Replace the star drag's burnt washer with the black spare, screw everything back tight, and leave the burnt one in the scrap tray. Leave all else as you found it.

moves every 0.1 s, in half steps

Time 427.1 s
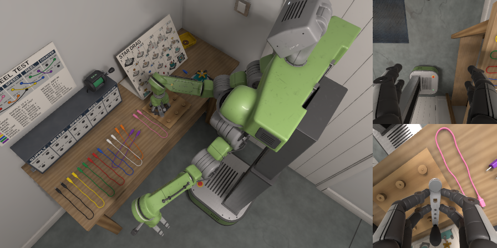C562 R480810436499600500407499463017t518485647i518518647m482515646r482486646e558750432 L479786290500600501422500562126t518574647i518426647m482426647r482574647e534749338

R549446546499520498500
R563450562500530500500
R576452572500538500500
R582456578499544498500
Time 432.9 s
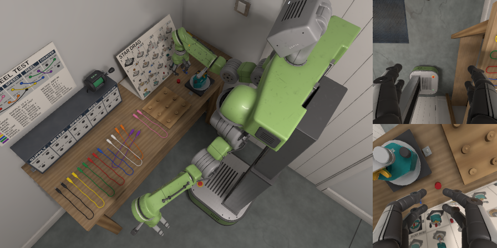C562 R506799496501600499411500454031t518476647i518523647m482523646r482476646e570748456 L479786290500600501422500562126t518574647i518426647m482426647r482574647e534749338

R475560501501452504500
R486554503501466504500
R494546502501480504500
R499534503501490504500
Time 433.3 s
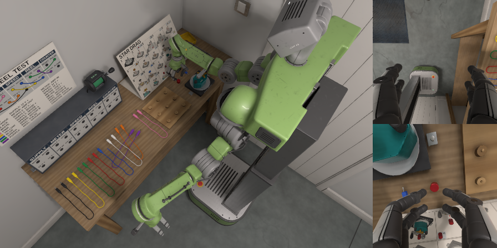C562 R502811497500600499427500432031t518476647i518523647m482523646r482476646e567749457 L479786290500600501422500562126t518574647i518426647m482426647r482574647e534749338

R503520501501496502500
hold
hold
hold
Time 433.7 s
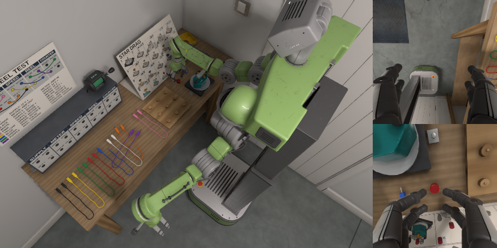C562 R502812497500600500428499431031t518476647i518523647m482523646r482476646e568750456 L479786290500600501422500562126t518574647i518426647m482426647r482574647e534749338

R503512501
R503524501
R503526501
R503518501
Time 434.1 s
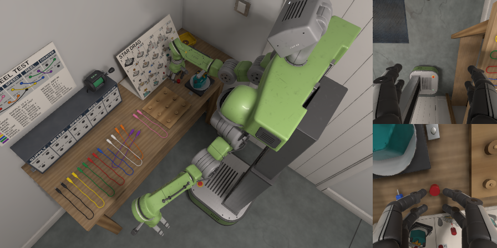C562 R501817497500600500428499431031t518476647i518523647m482523646r482476646e567750457 L479786290500600501422500562126t518574647i518426647m482426647r482574647e534749338

R502512499
hold
hold
hold
Rt500506500i500494500m500495500r500505500
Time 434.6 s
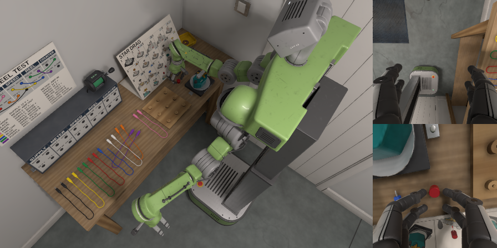C562 R501818497500600500428499431031t518477647i518523647m482523646r482476646e567750457 L479786290500600501422500562126t518574647i518426647m482426647r482574647e534749338

R504498500i500490500m500490500r500511500
Rt500506500i500495500m500495500
Rt500506500i500494500m500495500r500505500
Rt500503499i500496499m500498499r500501499
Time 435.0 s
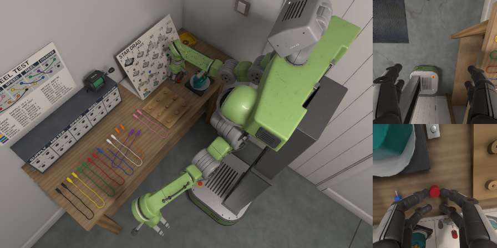C562 R502818497499600500428499431018t518483647i518518647m482516647r482486646e568750457 L479786290500600501422500562126t518574647i518426647m482426647r482574647e534749338

Rt500506497i500489496m500491497r500506497
Rt500510495i500483492m500486494r500512494
Rt500512495i500482492m500486494r500513494
R503492501r500510496
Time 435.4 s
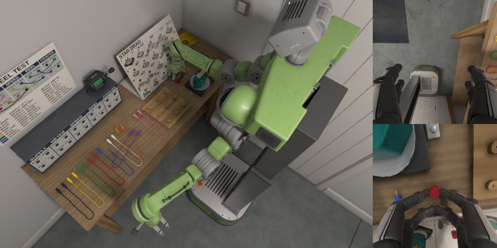C562 R502818497500600500428499431016t518483646i518516646m482506643r482493642e568750457 L479786290500600501422500562126t518574647i518426647m482426647r482574647e534749338

R503478501r500506498
R504462500500490500500r500506498
R510450498500472500500
R518444497500446500500
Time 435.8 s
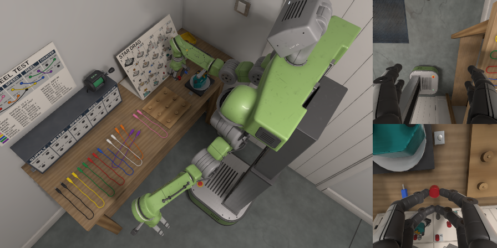C562 R503810497499600500438499422016t518483646i518516646m482506643r482494643e568750456 L479786290500600501422500562126t518574647i518426647m482426647r482574647e534749338

R528444496500420500500
R535448496500404500500
R538456494500400500500
R540464494501400497500
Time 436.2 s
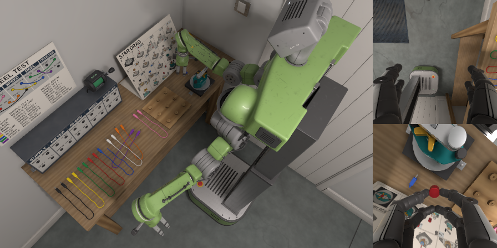C562 R509799496499600500501500400016t518483646i518516646m482506643r482494643e573749454 L479786290500600501422500562126t518574647i518426647m482426647r482574647e534749338

R538468494501398497500
R538470494499398498500
R538472494499398498500
R540474494500400500500
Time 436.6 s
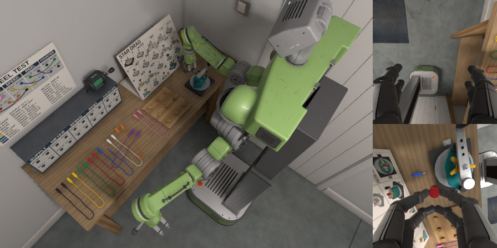C562 R517793494499600500568500427016t518483646i518516646m482506643r482494643e579747452 L479786290500600501422500562126t518574647i518426647m482426647r482574647e534749338

R540476494500400500500
R543478495502398499500
R543478495502398499500
R544478492499400498500
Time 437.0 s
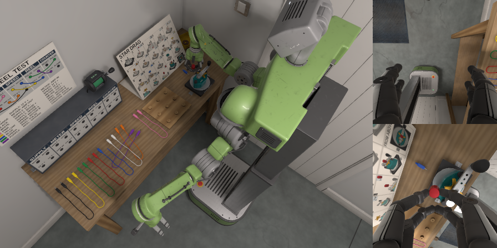C562 R525789493499600500598501482016t518483646i518516646m482506643r482494643e586744448 L479786290500600501422500562126t518574647i518426647m482426647r482574647e534749338

R546480492499400498500
R548482493500400500500
R555484492500400500500
R555490492500408500500
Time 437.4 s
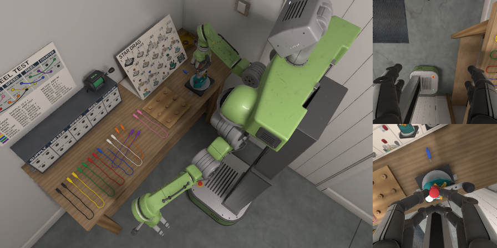C562 R534785492499600500585501552016t518483646i518516646m482506643r482494643e594739444 L479786290500600501422500562126t518574647i518426647m482426647r482574647e534749338

R553500493501424497500
R538512494501446497500
R520522497499470498500
R508522499500486500500
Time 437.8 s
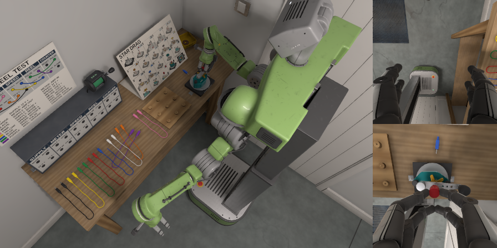C562 R542788490500600500556500583016t518483646i518516646m482506643r482494643e599738440 L479786290500600501422500562126t518574647i518426647m482426647r482574647e534749338

hold
hold
hold
R502500499
R502504499
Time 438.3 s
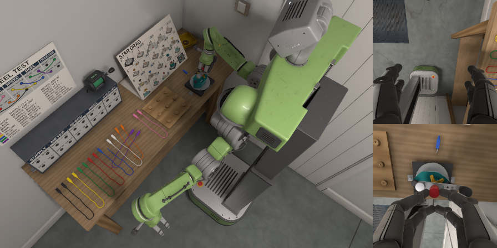C562 R542789490500600500555500583016t518483646i518516646m482506643r482494643e600739440 L479786290500600501422500562126t518574647i518426647m482426647r482574647e534749338

R501514502
R501516502
hold
hold
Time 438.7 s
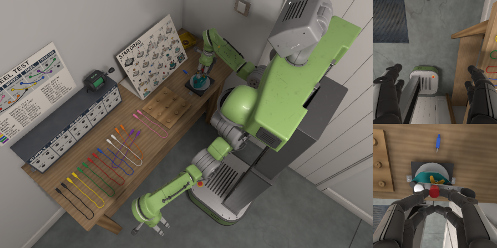C562 R542791490500600500555500583016t518483646i518516646m482506643r482494643e599740440 L479786290500600501422500562126t518574647i518426647m482426647r482574647e534749338

R502498499
hold
hold
R502500499500506500500t500515494i500481492m500491496r500509496
R501500497500518500500t500518493i500477490m500487494r500513494
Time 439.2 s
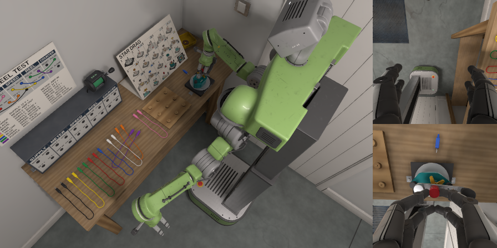C562 R542792490500600500558500581016t518484646i518516646m482506643r482494643e599740440 L479786290500600501422500562126t518574647i518426647m482426647r482574647e534749338

R495500493500558500500t500518492i500476489
R490500491498598501500m500487493
R488500490498616501500i500475489r500513493
R485500493500620500500
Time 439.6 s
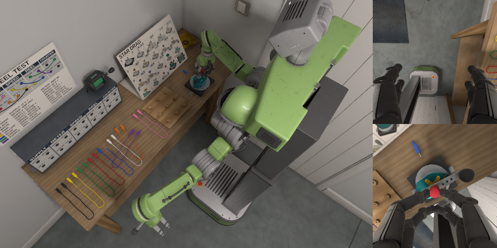C562 R540792489499600500597501526015t518484646i518516646m482505643r482494643e598743440 L479786290500600501422500562126t518574647i518426647m482426647r482574647e534749338

R484502497500622500500
R484500502498622501500
R485500506498622501500
R486500509500622500500
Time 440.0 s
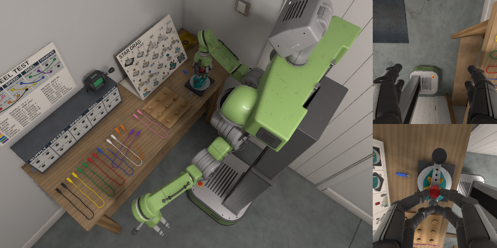C562 R536792489499600500581500441015t518484646i518516646m482505643r482494642e595747443 L479786290500600501422500562126t518574647i518426647m482426647r482574647e534749338

R490500512500622500500
R493500515498622501500
R497500516498622501500
R500500517500620500500
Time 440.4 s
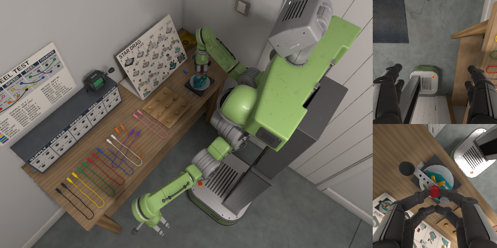C562 R534792492499600500517500401015t518484646i518516646m482505643r482494642e591751446 L479786290500600501422500562126t518574647i518426647m482426647r482574647e534749338

R504500518500620500500
R508500516500614500500
R506496511498574501500
R503494503
